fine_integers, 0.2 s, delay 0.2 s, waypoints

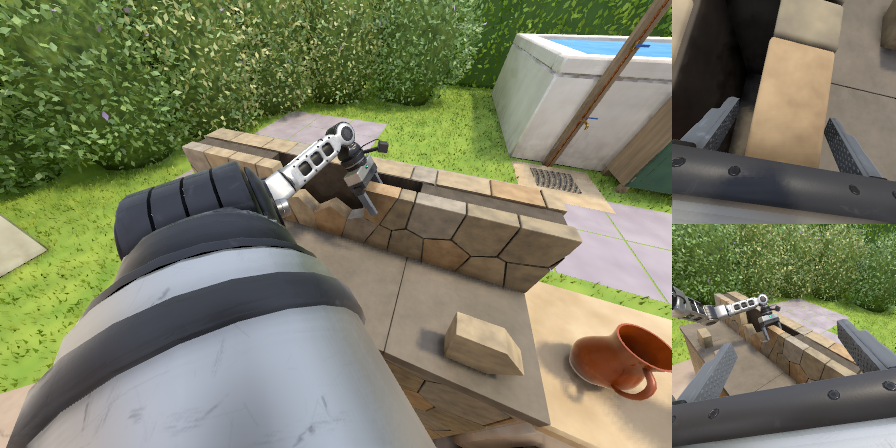R 392 -102 1305, 9 99 -7, 94 -7 33, 110. L 425 487 954, 38 -45 -81, -77 -64 0, 94. Base. Head 63 43. Camera 78 74 1358, 33 65 -69, 89 -45 0
39174,-10186,130451,-11597,-14765,-14724,11000,42513,48692,95446,25066,-11741,8120,9395,0,0,0,10999,7589

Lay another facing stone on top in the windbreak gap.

39163,-10202,130467,-11593,-14760,-14727,11000,39632,51452,100115,25036,-11747,8172,9395,2,1,2,10994,7587
